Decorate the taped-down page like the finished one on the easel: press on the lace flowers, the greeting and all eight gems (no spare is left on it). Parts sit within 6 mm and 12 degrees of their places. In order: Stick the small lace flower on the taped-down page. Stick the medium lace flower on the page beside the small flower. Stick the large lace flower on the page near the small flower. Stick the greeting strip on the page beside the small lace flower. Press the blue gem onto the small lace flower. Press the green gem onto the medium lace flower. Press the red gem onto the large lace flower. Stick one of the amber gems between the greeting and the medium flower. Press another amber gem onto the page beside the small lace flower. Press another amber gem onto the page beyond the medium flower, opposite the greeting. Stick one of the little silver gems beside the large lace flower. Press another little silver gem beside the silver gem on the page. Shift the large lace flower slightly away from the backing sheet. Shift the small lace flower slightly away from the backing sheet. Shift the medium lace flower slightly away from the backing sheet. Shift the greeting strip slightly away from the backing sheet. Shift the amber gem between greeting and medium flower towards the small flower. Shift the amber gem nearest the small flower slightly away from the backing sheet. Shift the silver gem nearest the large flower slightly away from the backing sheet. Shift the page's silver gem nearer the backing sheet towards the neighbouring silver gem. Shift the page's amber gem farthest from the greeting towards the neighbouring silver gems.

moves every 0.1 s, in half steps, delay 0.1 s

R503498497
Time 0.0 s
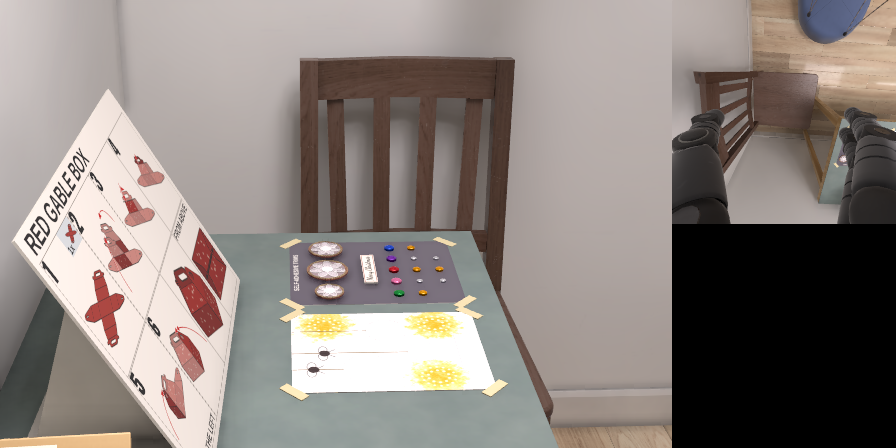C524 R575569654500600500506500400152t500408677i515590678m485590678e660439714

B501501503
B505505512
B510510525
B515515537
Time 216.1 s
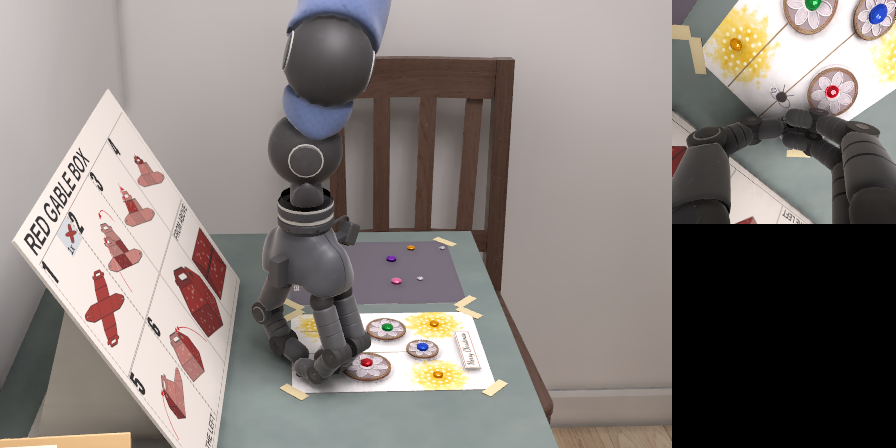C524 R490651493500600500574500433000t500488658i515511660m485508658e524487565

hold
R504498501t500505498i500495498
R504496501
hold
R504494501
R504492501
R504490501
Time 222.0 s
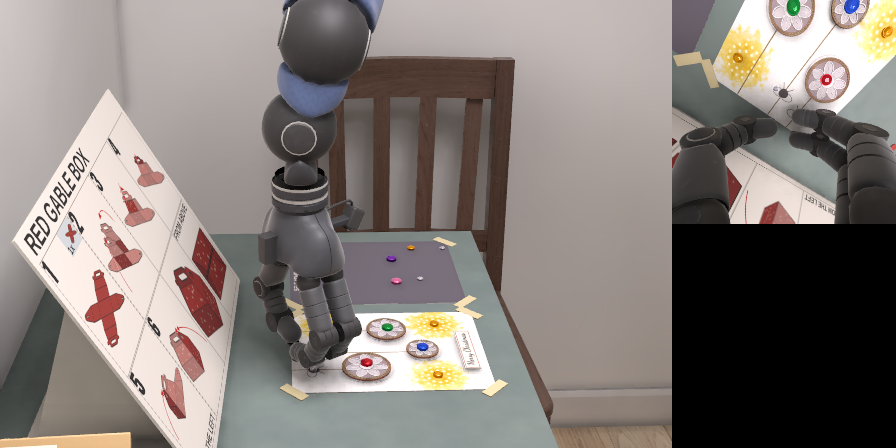C524 R488646495500600500556500417014t500481659i515518660m485517660e525486571

R513496519500536500500
R513500517500536500500
R511506518500536500500
R511508518502534499500
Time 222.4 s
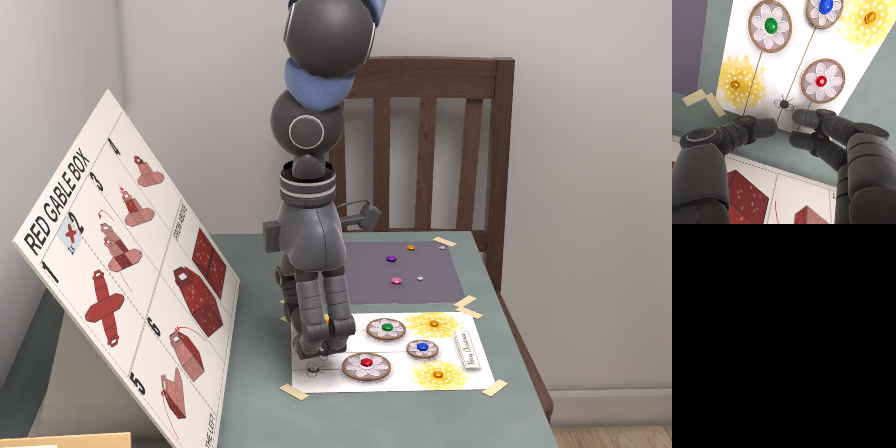C524 R490646499500600500532500405014t500481659i515518660m485517660e525489577

R511506518500532500500
R511504511501526502500
R508506508500518500500
R505504503500508500500
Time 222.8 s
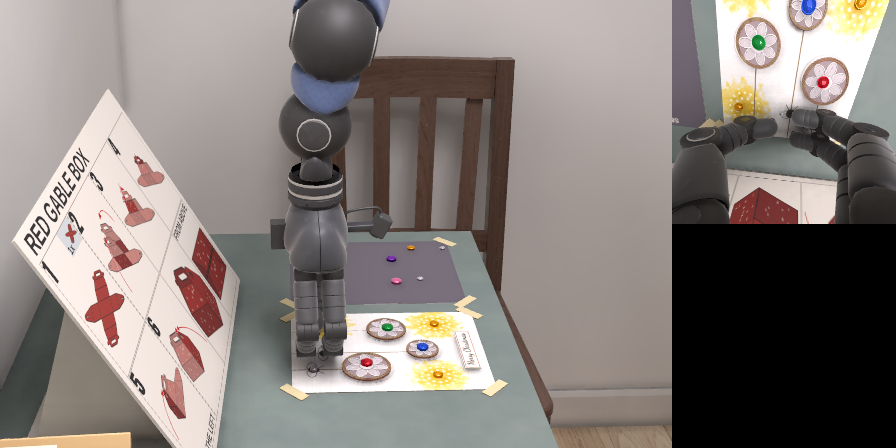C524 R492648503500600500509500400014t500481659i515518660m485517660e525492582

hold
hold
R502502501
R501508504
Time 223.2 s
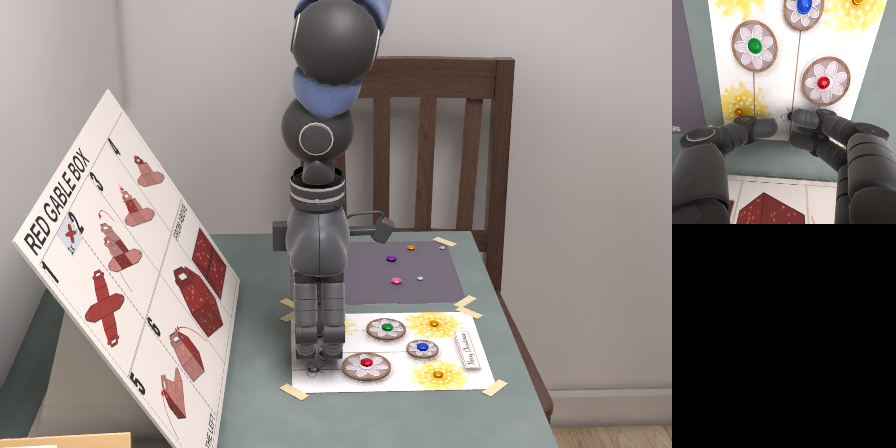C524 R493649503500600500505500400014t500481659i515518660m485517660e525493582

R501508502
R502506499
hold
hold
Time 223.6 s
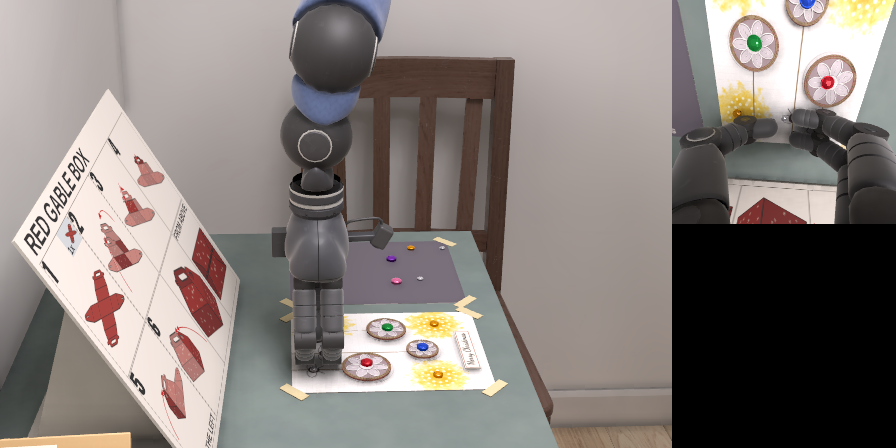C524 R492651503500600500505500400014t500481659i515518660m485517660e524494582

Rt500504500i500496500m500496500
Rt500505500i500495500
Rm500496500
Rt500504500i500495500m500496500
Ri500496500m500496500
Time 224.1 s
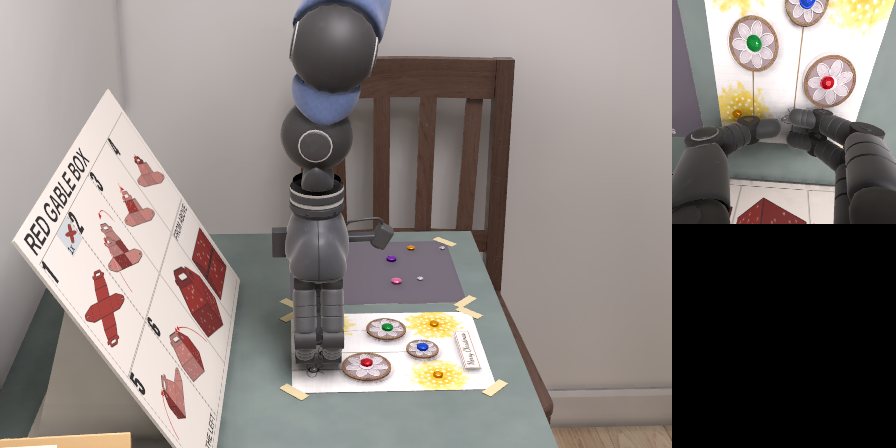C524 R492651503500600500505500400006t500485658i515514660m485514660e524494582

Rt500503500i500496500m500496500
Rt500503500i500496500m500496500
Rt500499500i500499500m500501500
Rt500501499i500498499m500500499
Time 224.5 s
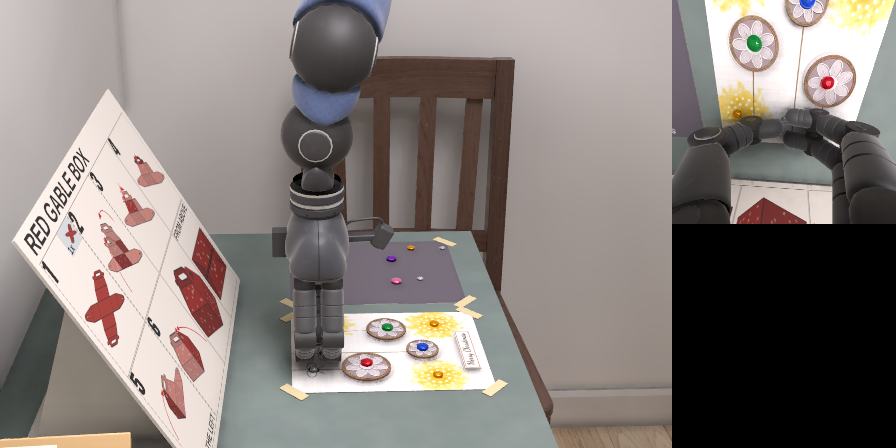C524 R492651503500600500505500400000t500488659i515511660m485509660e524494582

Rt500503497i500497498m500499499
Rt500504497m500497499
Rt500505497i500496498m500497499
hold
Rt500505498i500495498
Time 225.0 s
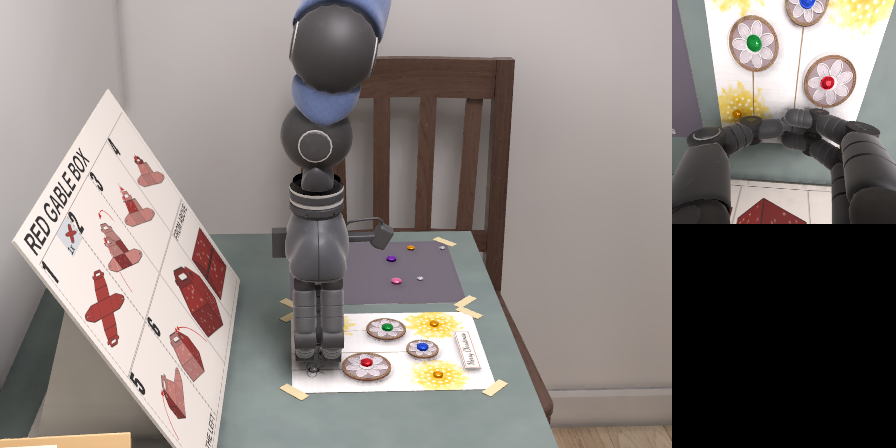C524 R492651503500600500505500400000t500487658i515511660m485507658e524494582

hold
hold
hold
R502496501
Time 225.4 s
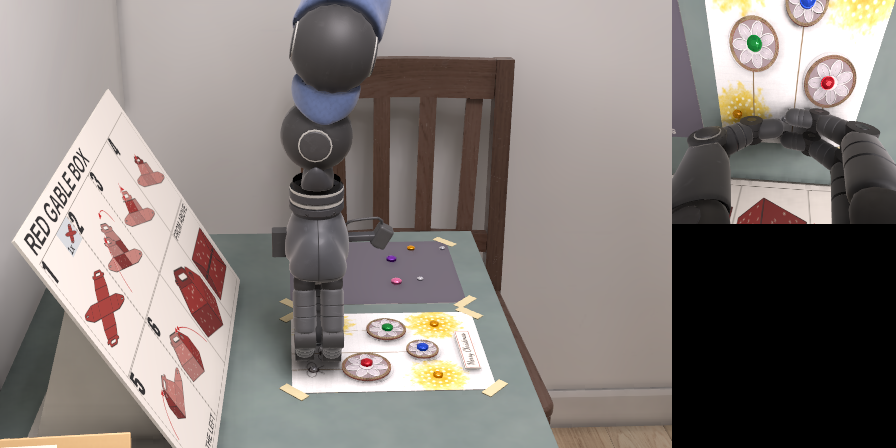C524 R492651503500600500505500400000t500488658i515511660m485507658e524494582

hold
R502494499
R502492499
R504490499
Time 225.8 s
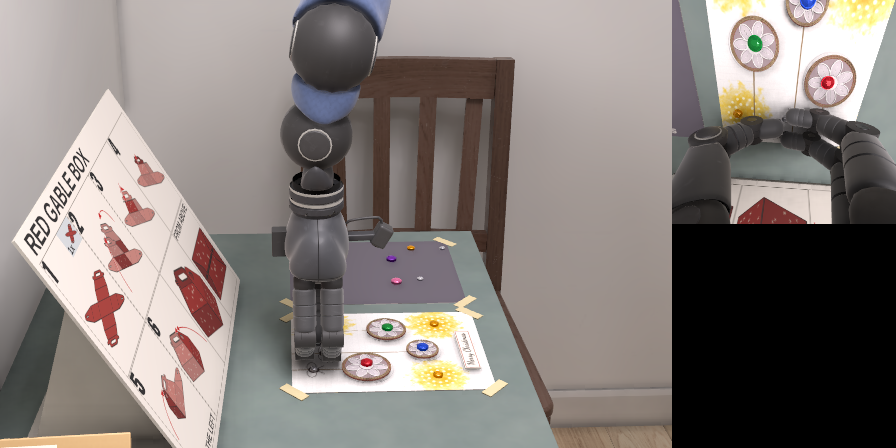C524 R492650503500600500505500400000t500488658i515511660m485507658e524494582

R504488501i500493497m500498500
R502486499
R502482499
R502478499
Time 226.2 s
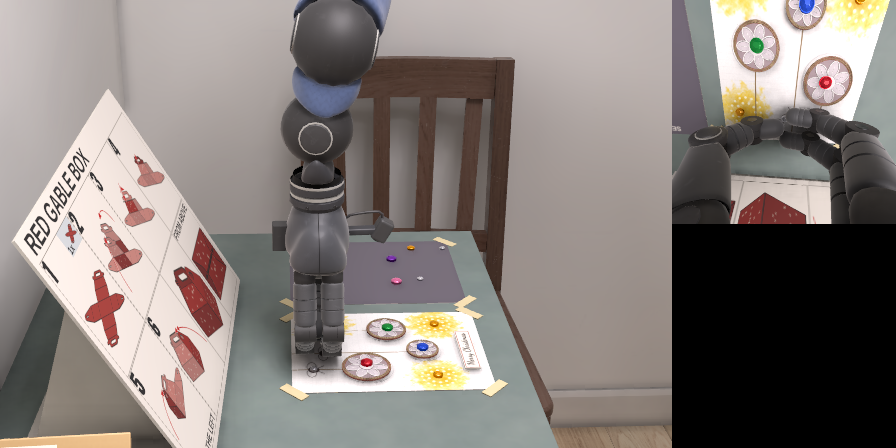C524 R492649503500600500505500400000t500488658i515511661m485505658e525493583

hold
R502492499
hold
hold
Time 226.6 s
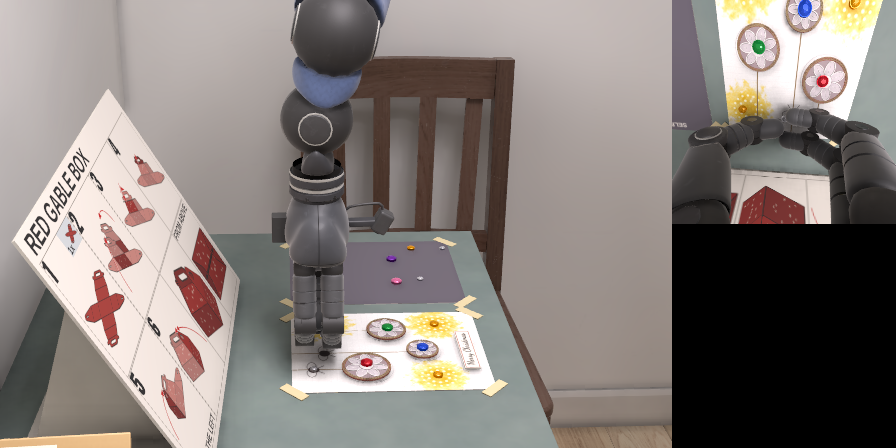C524 R492646503500600500505500400000t500488658i515511661m485505658e525491583

R504502493
R507506486t500503498m500501500
R506510484t500503499i500494497m500501501
R505510488t500502499m500502501
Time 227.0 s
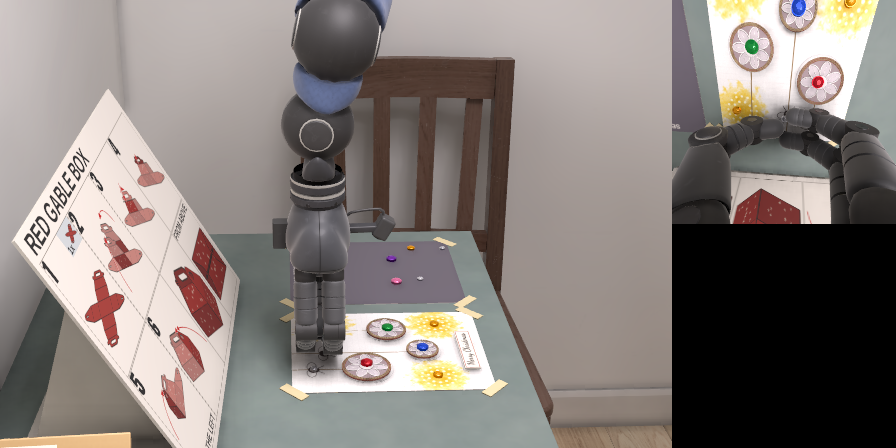C524 R493648501500600500505500400000t500488658i515511661m485505658e525492581

R503508495i500495497
R502506499t500502499
R502502499
R504500499
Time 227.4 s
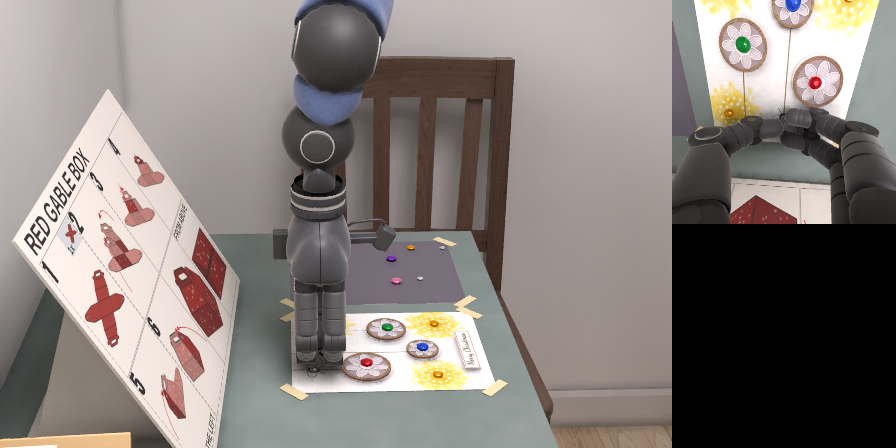C524 R493650500500600500505500400000t500488659i515511661m485507659e524493579

hold
R502498499t500502499i500496498
hold
hold
Rt500501499i500497498
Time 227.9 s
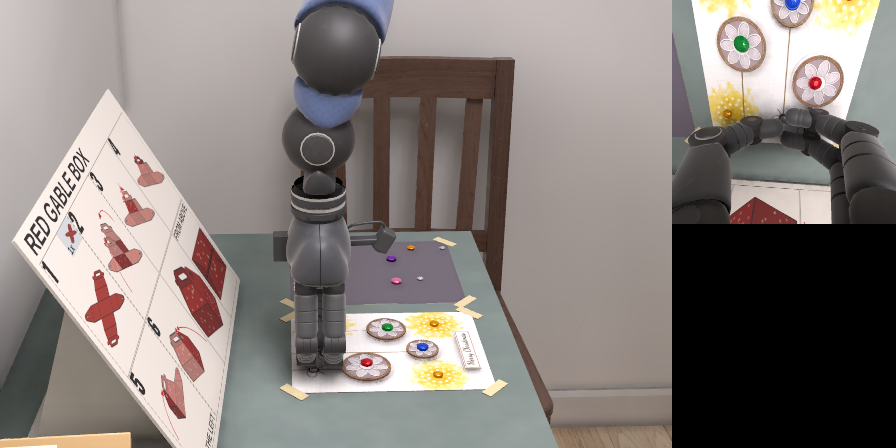C524 R493650500500600500505500400000t500488659i515511661m485507659e524493579

Rt500501500i500499500
Rt500499500i500501500m500501500
Rt500498500i500503500m500503500
Rt500496500i500504500m500504500
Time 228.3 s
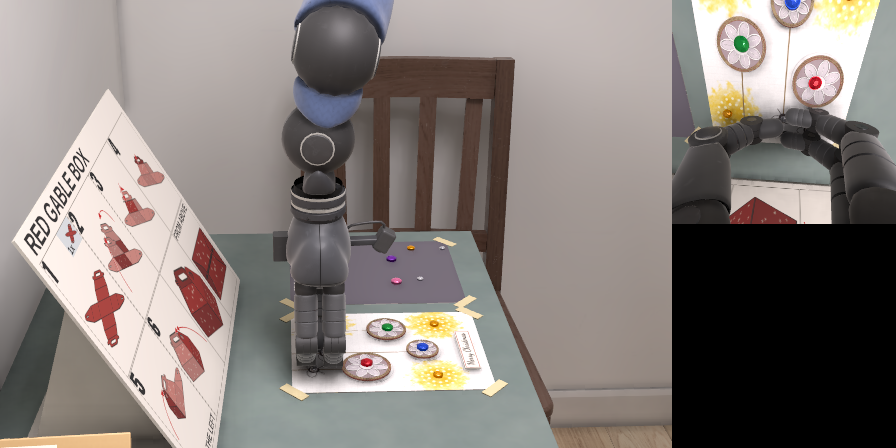C524 R493650500500600500505500400000t500488659i515511661m485507659e524493579

Rt500493500i500507500m500509501
Rm500508501
hold
Rt500499499m500503500
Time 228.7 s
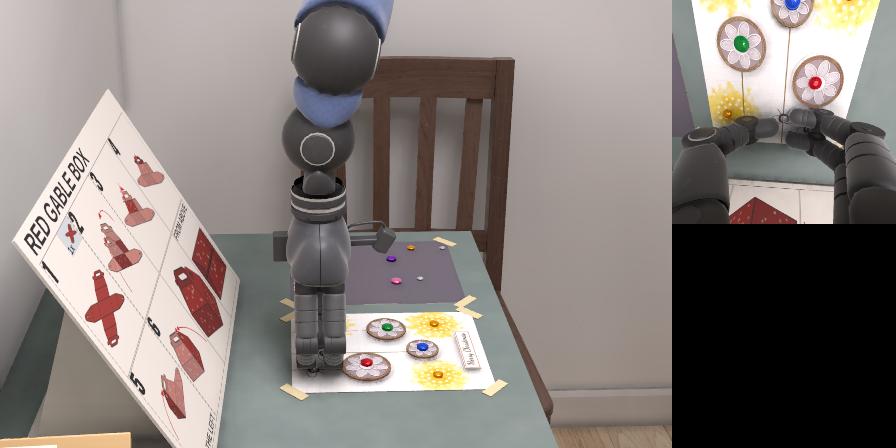C524 R493650500500600500505500400011t500481659i515517661m485514660e524493579

hold
Ri500500499m500501500
R502490501
R503484503
R495486514
